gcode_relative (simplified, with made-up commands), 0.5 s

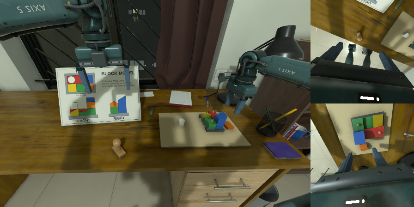R 478 -459 890, 0 0 -100, 99 -13 0, 58. L 493 49 1036, 0 0 -100, 0 -100 0, 110. Base. Camera 116 -19 1209, 81 -18 -56, -22 -98 0

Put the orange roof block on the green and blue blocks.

T1 G91 G1 X-1.8 Y-21.6 Z-68.5 A-0.4 B-0.3 C2.4 S58.5
